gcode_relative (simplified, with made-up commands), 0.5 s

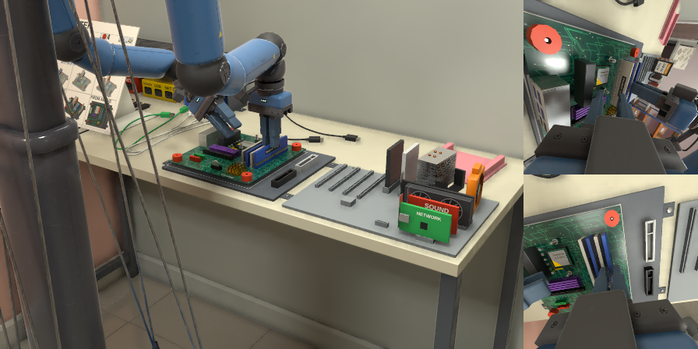R 438 -137 888, 1 1 -100, 0 -100 -1, 12. L 446 -12 892, 0 -78 -62, 0 -62 78, 26. Base. Camera -798 -1001 1489, 74 53 -42, 58 -82 -3

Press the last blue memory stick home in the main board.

T1 G91 G1 X0.2 Y-1.0 Z6.3 A-0.2 B-1.5 C0.0 S11.6
